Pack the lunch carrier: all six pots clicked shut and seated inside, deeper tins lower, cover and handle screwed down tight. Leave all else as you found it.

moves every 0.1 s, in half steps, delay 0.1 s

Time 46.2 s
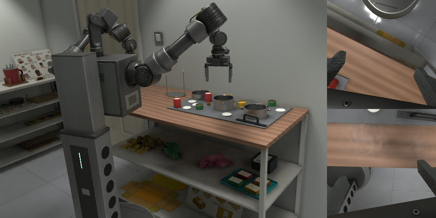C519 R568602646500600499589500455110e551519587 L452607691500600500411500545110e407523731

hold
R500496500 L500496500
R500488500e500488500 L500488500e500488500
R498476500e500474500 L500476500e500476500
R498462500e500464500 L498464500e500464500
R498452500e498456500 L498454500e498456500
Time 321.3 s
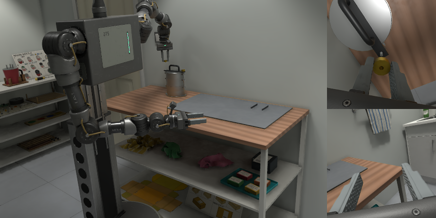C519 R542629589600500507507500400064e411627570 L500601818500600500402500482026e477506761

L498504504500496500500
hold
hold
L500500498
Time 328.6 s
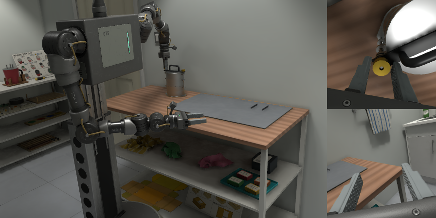C519 R542629589600500507507500400064e411626570 L500615818500600500542500409033e481512762

L498498500500390502500
L498498500500390502500
L500500498500390500500
L500500500500392500500e483532506
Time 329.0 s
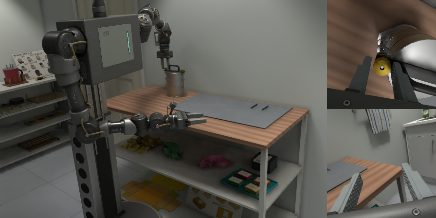C519 R542629589600500507507500400064e411626570 L500615818500600500594500466033e477516763

L500498500500392500500
L500500500500392500500
L500500498500392502500
L500498498500390502500
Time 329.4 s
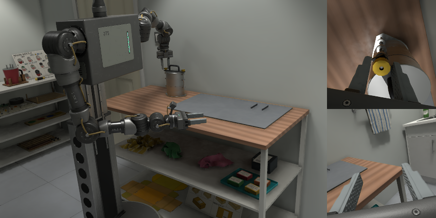C519 R542629589600500507507500400064e411626570 L500615818500600500591499542033e475523764

L500498498500392500500
L500500500500392500500
L500500500500392500500e502518502
L500500500500392500500e500506502
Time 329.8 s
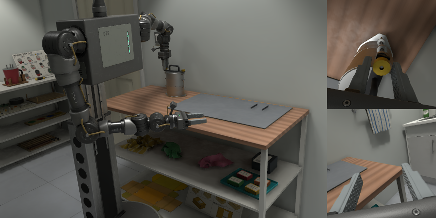C519 R542629589600500507507500400064e411626570 L500615818500600500534500594033e474527765

L498498500500392500500e498500502
L498498500500392500500e500496500
L500498500500390500500e500496502
L500500498498406500500
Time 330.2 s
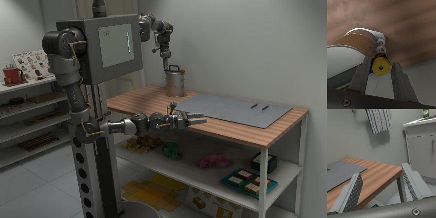C519 R542629589600500507507500400064e411627570 L500614818500600500458499591033e474527765

L500498498498446500500
L500500500
L500500500
L500500500502502500485
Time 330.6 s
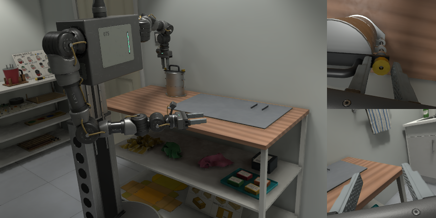C519 R542629589600500507507500400064e411627570 L500614818500600500430500572033e475528765

hold
L498498500500500500500
hold
hold
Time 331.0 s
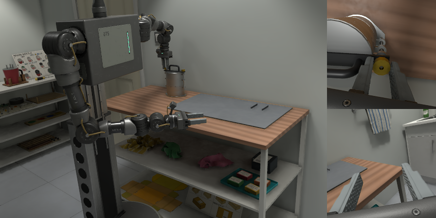C519 R542629589600500507507500400064e411627570 L500615818500600500431500572026e475528765

hold
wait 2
L500498500500542500500
L500498500500586500500
L500498500500606500500
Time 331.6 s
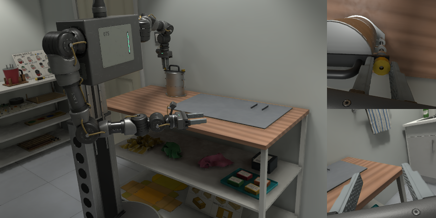C519 R542629589600500507507500400064e411627570 L500615818500600500446500584026e475526765

L500498500500608500500
L500498500500608500500
L500498500500608500500
L500498500500608500500
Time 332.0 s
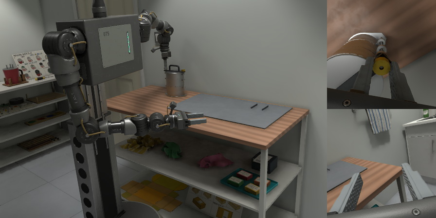C519 R542629589600500507507500400064e411627570 L500615818500600500520500598026e475521764

L498498500500608500500
L498498500500606500500
L498498500500608500500
L500498500500606500500
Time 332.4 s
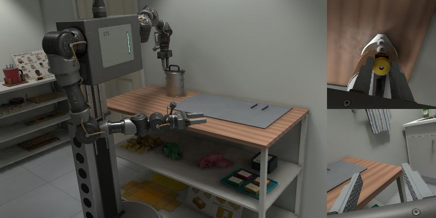C519 R542629589600500507507500400064e411627570 L500615818500600500582500557026e478515763

L500498500500608500500
L500498500500608500500
L500498500500606500500
L498498500500608500500
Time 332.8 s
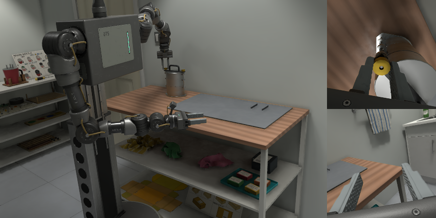C519 R542629589600500507507500400064e411627570 L500615818500600500599500483026e482511762

L498498500500608500500
L498498500500606500500
L500500500500606500500
L498498500500608500500
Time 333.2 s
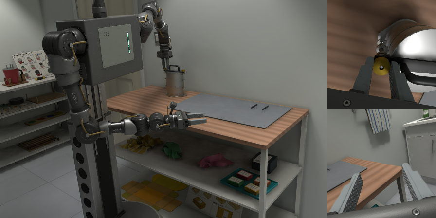C519 R542629589600500507507500400064e411627570 L500615818500600500559500419026e486509761

L498498500500608500500e512496497
L498498500500606500500e506500501
L498498500500606500500e500500500
L498498500500608500500e498500500
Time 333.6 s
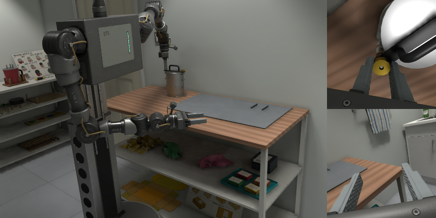C519 R542629589600500507507500400064e411626570 L500615818500600500486500401026e488509760

L500498500500606500500e498500500
L500498500500608500500
L500498500500608500500
L498500500500608500500
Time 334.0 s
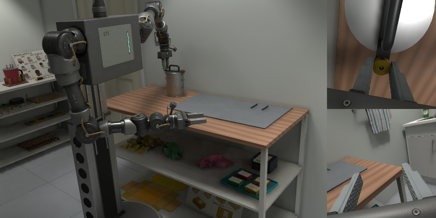C519 R542629589600500507507500400064e411626570 L500615818500600500421500439026e490509760

L498500500500600500500
L498498500500564500500
L498498500500524500500
hold
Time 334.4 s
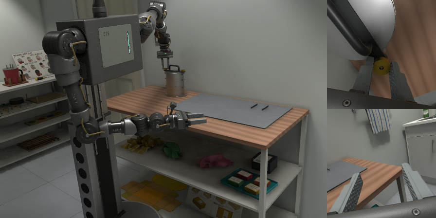C519 R542629589600500507507500400064e411626570 L500615818500600500400500491026e493510759

hold
L498498500500500500510
L498498500500500500507
hold
hold
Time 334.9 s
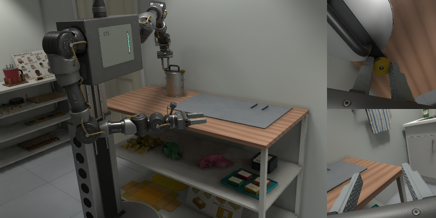C519 R542629589600500507507500400064e411626570 L500615818500600500400500492033e493510759

L500500498500492500500
L502500498500456500500
L502500500500416500500
L500500500500396500500
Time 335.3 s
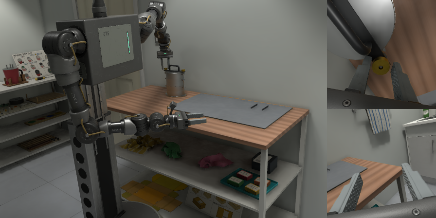C519 R542629589600500507507500400064e411626570 L500615818500600500404500472033e491509760

L500500498500390500500e467498507
L500500498500390500500
L500500498500390500500
L498500500502392500500
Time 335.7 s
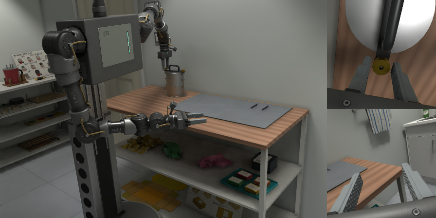C519 R542629589600500507507500400064e411626570 L500615818500600499452500412033e485509761

L500498500502392500500
L500498500500390500500
L500498500500392500500
L500500500500392500500
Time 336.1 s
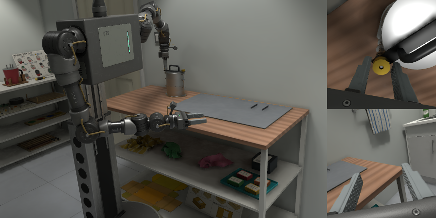C519 R542629589600500507507500400064e411626570 L500615818500600500528500404033e481512762

L500500500500390500500
L500500500500390500500
L500498500500392500500
L500498500500394500500
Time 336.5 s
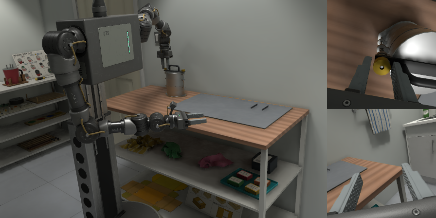C519 R542629589600500507507500400064e411626570 L500615818500600500588500452033e477516763

L500500500498392500500
L500500500498390500500e491536505
L500500500500390502500
L500500498500390502500
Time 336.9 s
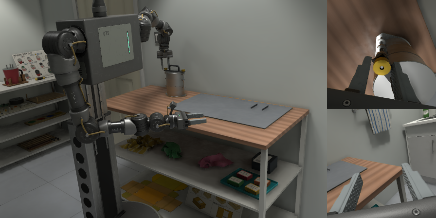C519 R542629589600500507507500400064e411627570 L500615818501600500596499528033e475522764

L500500498500392500500
L500500498500392500500
L498498500500392500500
L500500500500392500500e502506500
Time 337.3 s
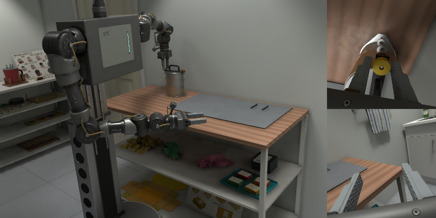C519 R542629589600500507507500400064e411627570 L500615818500600500549500587033e474528765

Re500498500 L500500500500390500500e504496500
L500500500500390500500e502496498
L500498498500390500500e500504500
L500496498500392500500e500504500
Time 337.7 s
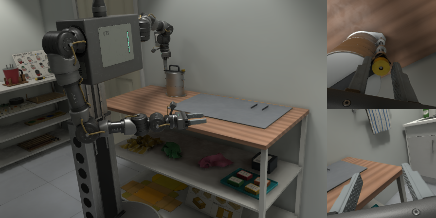C519 R542629589600500507507500400064e411626570 L500615818500600500472500596033e474527765

L500500500498400500500e506500503
L500502500500436500500
L500500500500474500500
hold
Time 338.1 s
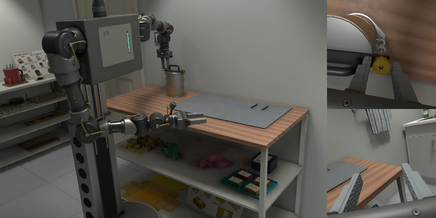C519 R542629589600500507507500400064e411626570 L500615818500600500424500565033e474528765

L498498500500500500485
hold
hold
hold
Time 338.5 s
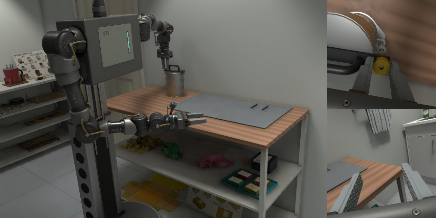C519 R542629589600500507507500400064e411626570 L500615818500600500424500564026e474528765

hold
hold
L500500500500546500490
L500500500500590500500
L500500500500612500500
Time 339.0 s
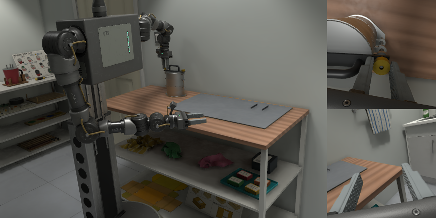C519 R542629589600500507507500400064e411626570 L500615818500600500447500585026e475526765

L500500500500612500500
L500500500500612500500
L500500500500612500500
L498500500500616500500
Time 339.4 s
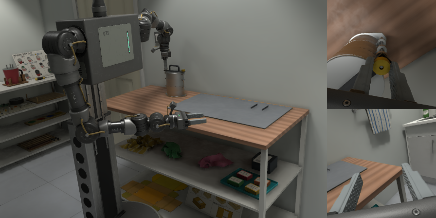C519 R542629589600500507507500400064e411626570 L500615818500600500525500597026e476520764

L498500500500614500500
L500500500500614500500
L500500500502612500500
L500500500502614500500
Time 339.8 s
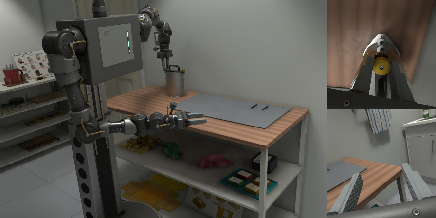C519 R542629589600500507507500400064e411626570 L500615818500600500588500548026e479514763

L500500500500614500500
L500500500500614500500
L498500500500612500500
L498500500500614500500
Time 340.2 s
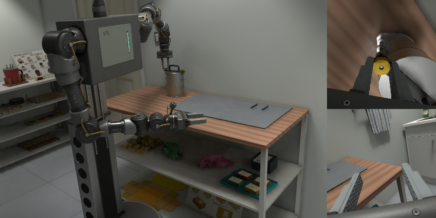C519 R542629589600500507507500400064e411626570 L500615818500600500595500469026e483510762

L498500500500612500500
L500500500500612500500
L500500500500612500500
L500500500500612500500e508498497
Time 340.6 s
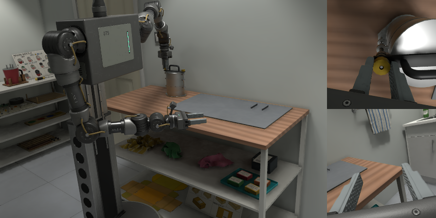C519 R542629589600500507507500400064e411626570 L500615818500600500543500410026e488509760

L498500500500614500500e498500500
L498500500500612500500e498500500
L498500500500614500500e500500500
L500500500500614500500e502502500
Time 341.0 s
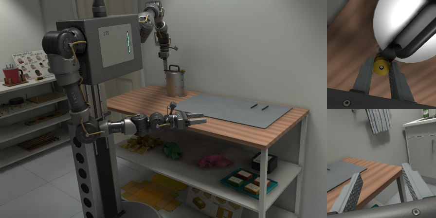C519 R542629589600500507507500400064e411626570 L500615818500600500465500406026e488509760

L500500500500614500500e502502500
L500500500500616500500
L500500500500616500500
L498500500500614500500
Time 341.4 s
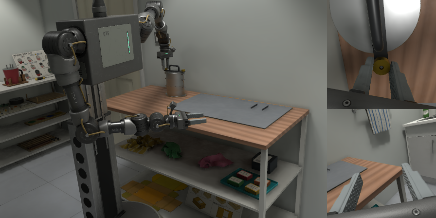C519 R542629589600500507507500400064e411626570 L500615818500600500407500463026e491509760

L498500500500604500500
L498500500500570500500
hold
hold
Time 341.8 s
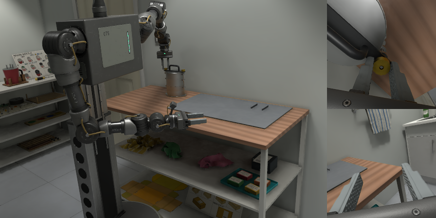C519 R542629589600500507507500400064e411626570 L500615818500600500401500512026e493510760

hold
L500500500500500500510
L500500500500500500507
hold
hold
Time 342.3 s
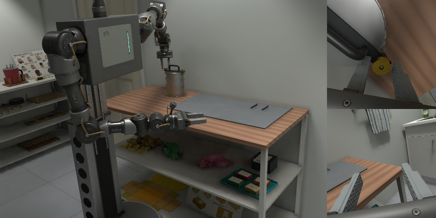C519 R542629589600500507507500400064e411626570 L500615818500600500401500512033e493510760

L500498498500476500500
L500498498500434500500
L498498500500404500500
L498500500500392500500e469500507
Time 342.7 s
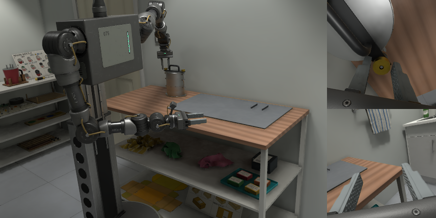C519 R542629589600500507507500400064e411626570 L500615818500600500404500473033e491509760

L500500500500390500500
L500500498500390500500
L500498500500392500500
L500498500500392500500
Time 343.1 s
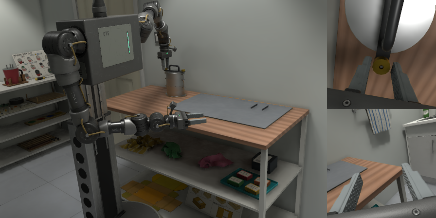C519 R542629589600500507507500400064e411626570 L500615818500600500451500413033e485510761

L500500500500392500500
L500500500500390500500
L500500500500392500500
L500500500500390500500
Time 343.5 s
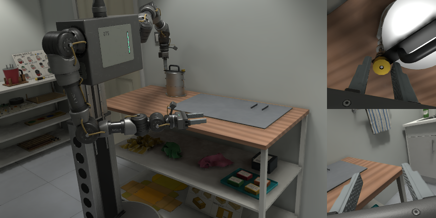C519 R542629589600500507507500400064e411626570 L500615818500600500527500404033e480512762

L500498500500392500500
L500498500500392502500e481528506
L500500498500390502500
L500500498500390500500
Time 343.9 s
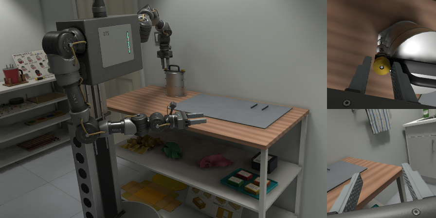C519 R542629589600500507507500400064e411626570 L500615818500600500582500443033e478516763

L498500500500392500500
L498498500500392500500
L500498500500392500500
L500500500500390500500
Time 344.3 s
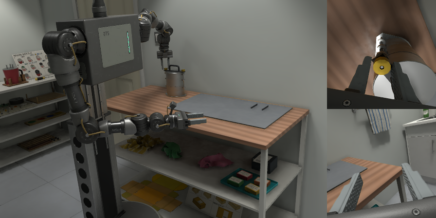C519 R542629589600500507507500400064e411626570 L500614818501600500596499528033e474523764

L500500500500392502500
L500500500498392502500
L500500498500392500500e502514498
Re500500500 L500500498500392500500e498500500
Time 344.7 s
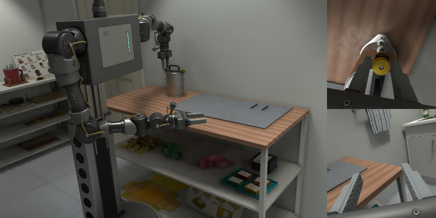C519 R542629589600500507507500400064e411626570 L500615818500600500557500582033e475527765

L498498500500392500500
L500500498500392500500e500500500
L500498500500390500500e500494500
L500500500500390500500e500496500
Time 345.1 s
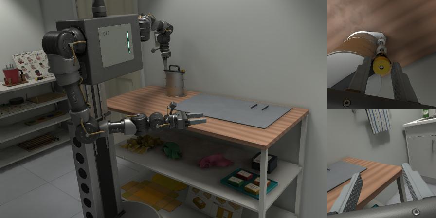C519 R542629589600500507507500400064e411626570 L500615818500600500473500596033e474527765

L500500500500414500500
L500498500500456500500
hold
hold
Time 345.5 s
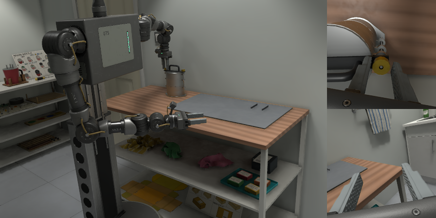C519 R542629589600500507507500400064e411626570 L500615818500600500438500579033e475528765

L500500498500500500485
hold
hold
hold
hold
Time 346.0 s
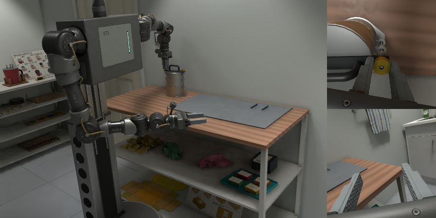C519 R542629589600500507507500400064e411626570 L500615818500600500438500578026e474528765

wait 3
L500500500500544500500
L500500500500588500500
L500500500500608500500
L500500500500610500500
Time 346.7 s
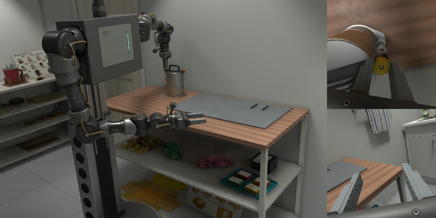C519 R542629589600500507507500400064e411626570 L500615818500600500483500598026e475525765

L500500500500608500500
L500500500500608500500
L500500500500610500500
L500500500500610500500
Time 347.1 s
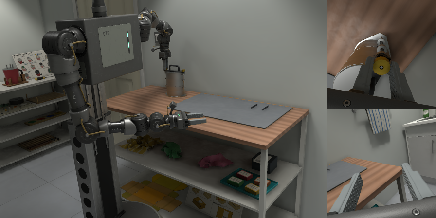C519 R542629589600500507507500400064e411626570 L500615818500600500557500582026e476519764

L500500500500608500500
L500500500500608500500
L500500500500608500500
L500500500502610500500
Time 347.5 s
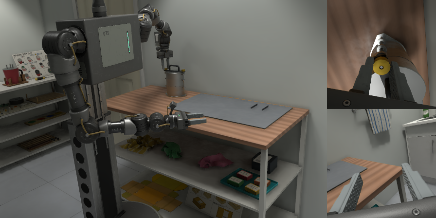C519 R542629589600500507507500400064e411626570 L500615818500600500598500518026e479514763

L500500500502610500500
L500500500500610500500
L500500500500608500500
L500500500500608500500
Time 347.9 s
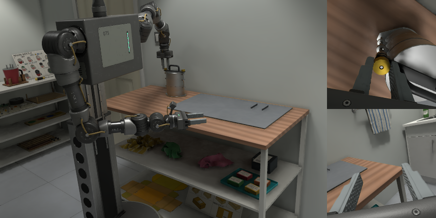C519 R542629589600500507507500400064e411626570 L500615818500600500582500443026e483510762

L500500500500608500500
L498500500500610500500
L498500500500610500500
L498500500500608500500e508498497
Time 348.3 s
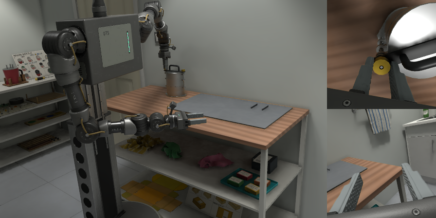C519 R542629589600500507507500400064e411626570 L500615818500600500517500401026e488509760

L500500500500608500500e500500498
L500500500500610500500e498502500
L500500500500610500500e500502500
L500500500500608500500e498500500
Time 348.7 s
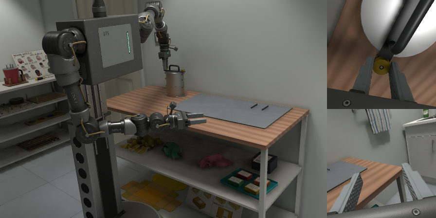C519 R542629589600500507507500400064e411626570 L500615818500600500443500418026e489509760

L500500500500610500500
L500500500500610500500
L498500500500610500500
L498500500500604500500
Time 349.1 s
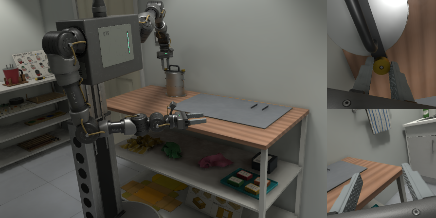C519 R542629589600500507507500400064e411626570 L500615818500600500402500482026e492509760

L498500500500566500500
L498500500500526500500
hold
hold
